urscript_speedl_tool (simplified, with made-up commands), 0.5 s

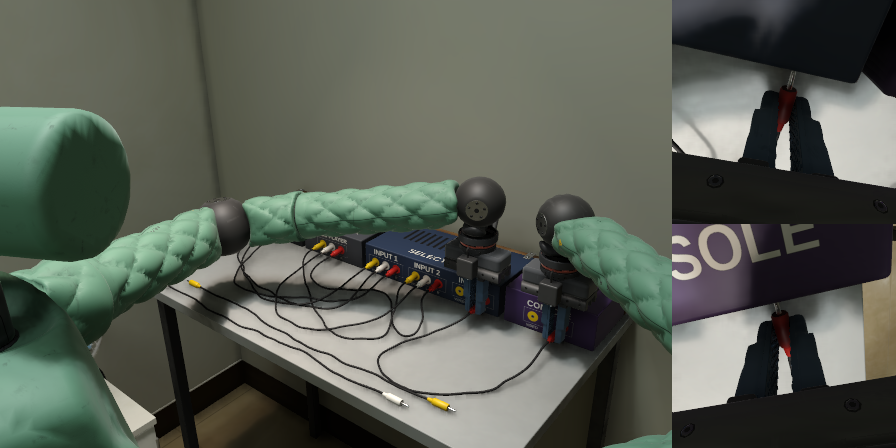R 346 613 905, 1 100 0, 75 0 -67, 11. L 232 613 1005, 1 100 0, 74 0 -67, 11. Base. Camera 1431, -2 40 92, 100 5 0

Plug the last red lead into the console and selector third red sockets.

right: speedl(in_tool([0.001, -0.001, 0.002, 0.00, 0.00, 0.00]), a=5)
right: rq_move(255)
left: speedl(in_tool([0.002, -0.003, 0.000, 0.00, 0.00, 0.00]), a=5)
left: rq_move(255)
set_base([0.000, 0.000, 0.000])
